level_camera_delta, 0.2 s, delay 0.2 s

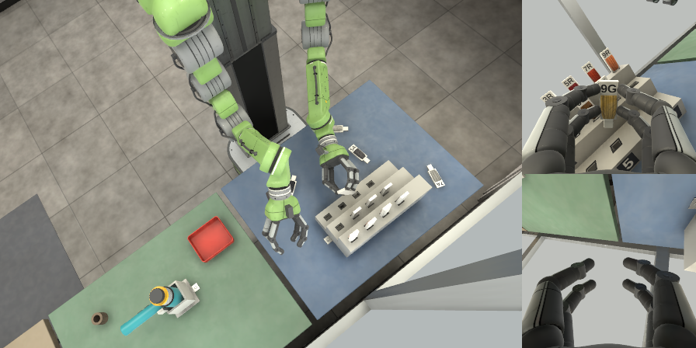R -59 1038 174, 6 66 -75, 87 33 37, 40, tips 19 -28 146, 18 28 146, -18 29 146, -18 -29 147. L 122 1123 356, 25 2 -97, -79 59 -19, 22, tips 19 18 146, 18 -20 146, -18 -19 146, -18 19 146. Base. Camera 1257, -12 93 35, 99 13 0

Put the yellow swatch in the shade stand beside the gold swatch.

R498499498501502496501t500501500i500499500m500500500r500501500 L471486447483483529485t500483493i500525489m500525489r500475489 B500500500
